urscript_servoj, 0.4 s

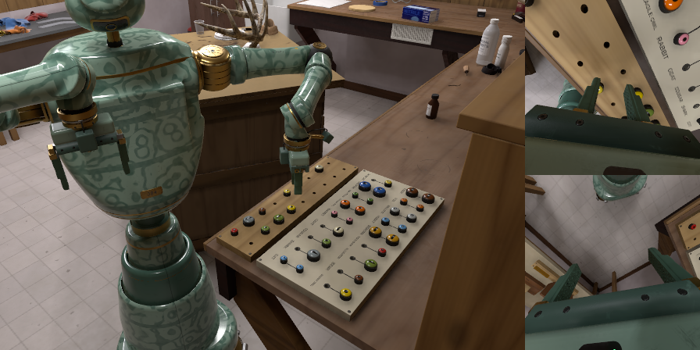R joints 115 38 -85 127 -105 116 -128, 324 -126 236, 0 0 -100, 0 100 0, 110. L joints 80 86 -89 133 -130 96 86, 315 361 46, 1 0 -100, 92 -38 1, 39. Torso joints 378. Base. Camera 1139 -138 699, -76 36 -54, 45 89 -3
servoj([2.0147, 0.6714, -1.4834, 2.2145, -1.8327, 2.0176, -2.2422]) # right
rq_move(0) # right
servoj([1.4009, 1.5018, -1.5520, 2.3226, -2.2691, 1.6798, 1.5039]) # left
rq_move(164) # left
set_torso([0.378])
set_base([0.000, 0.000, 0.0000])

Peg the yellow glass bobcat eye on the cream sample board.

servoj([1.3134, 1.5202, -1.5970, 2.4019, -2.3370, 1.5953, 1.7562]) # left
